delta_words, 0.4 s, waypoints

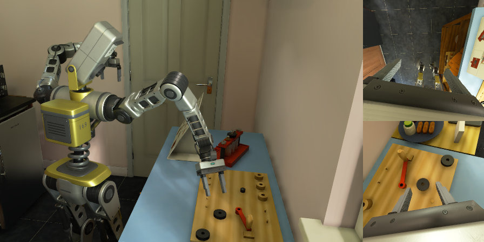R 155 665 997, 22 79 -58, -92 -4 -39, 61. L -414 399 1762, 0 100 0, 92 0 -39, 110. Base. Camera 1626, 1 35 94, 100 -3 0

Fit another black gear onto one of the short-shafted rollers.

R left 56 down 48 near 142 tipnear 2 cw 28 tipright 2 L right 0 B500500500
